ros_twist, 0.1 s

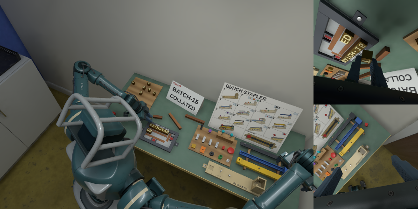R 530 -517 384, 29 -5 -96, -20 -98 0, 110. L 398 169 78, 41 -34 -85, 65 76 1, 21. Base. Camera -37 -395 1203, 38 45 -81, 76 -65 1

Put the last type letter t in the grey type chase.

right_twist: {linear: {x: 0.000, y: 0.000, z: 0.000}, angular: {x: 0.00, y: 0.00, z: 0.00}}
right_gripper: {position: 0.110}
left_twist: {linear: {x: -0.081, y: -0.175, z: -0.042}, angular: {x: 0.00, y: -0.01, z: -1.19}}
left_gripper: {position: 0.000}
cmd_vel: {linear: {x: 0.000, y: 0.000}, angular: {z: 0.00}}
